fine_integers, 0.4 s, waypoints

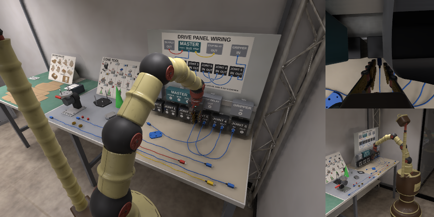R 722 117 81, 19 5 -98, 25 -97 0, 24. Base. Camera -60 -323 736, 62 58 -54, 67 -74 -3
72167,11731,8106,-30758,-3958,-3106,2378,0,0,0

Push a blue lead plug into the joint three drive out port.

68435,14528,10496,-30499,-5307,-3055,2381,3,2,0
